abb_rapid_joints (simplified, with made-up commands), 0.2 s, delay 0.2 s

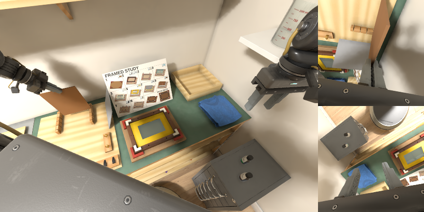R joints 132 24 -114 117 -68 32 157, 450 -170 462, 0 0 -100, -42 91 0, 50. L joints 1 97 -24 78 -47 32 36, 405 689 271, 38 -28 -88, 75 65 12, 3. Torso joints 840. Base. Head 20 52. Camera 121 26 768, 58 21 -79, 34 -94 0
T_ROB_R: MoveAbsJ [132.2,23.9,-113.8,117.3,-67.5,31.7,156.9], v10, fine, tool0;
T_ROB_R: g_MoveTo 50.5;
T_ROB_L: MoveAbsJ [1.4,97.3,-24.5,77.9,-46.9,31.6,35.8], v10, fine, tool0;
T_ROB_L: g_MoveTo 3.3;
Set_torso [839.6];
Set_base [0.0,0.0,0.0];
Set_head [19.9,52.0];

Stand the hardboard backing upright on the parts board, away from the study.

T_ROB_R: MoveAbsJ [132.2,24.0,-113.9,117.4,-67.5,31.7,156.8], v10, fine, tool0;
T_ROB_L: MoveAbsJ [2.3,97.2,-26.2,78.1,-46.0,31.6,35.9], v40, fine, tool0;
T_ROB_L: g_MoveTo 0.0;
